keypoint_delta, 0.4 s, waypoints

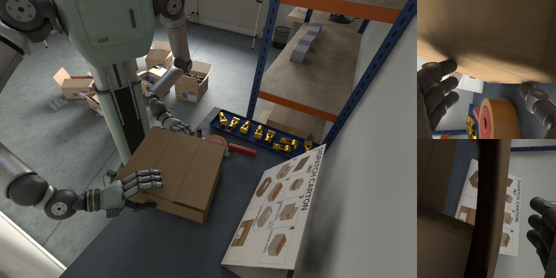R -141 585 340, 92 23 31, 20 -97 13, 109, tips 0 -67 142, 23 60 147, 0 60 147, -23 60 147. L -68 688 628, 62 20 -76, -24 97 6, 75, tips 0 50 143, 23 -43 146, 0 -43 147, -23 -43 147. Base. Camera 776, 3 72 70, 100 -4 0

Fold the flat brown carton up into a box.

R502527509513467534500474463t500505502i500500500m500500500r500500500 L502502510499474486512495517t500491502i500500500m500500500r500500500 B500500500
